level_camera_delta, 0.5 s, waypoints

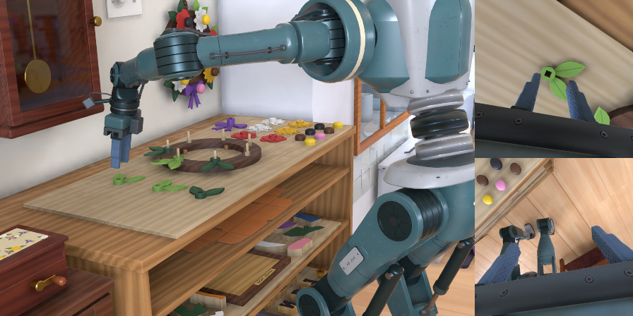R 415 219 1820, 0 100 0, 82 0 57, 110. L -298 426 1471, -17 98 4, 24 0 97, 40. Base. Camera 492, -1 28 96, 100 4 0

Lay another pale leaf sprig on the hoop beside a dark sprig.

R500500500 L491511492500500500500
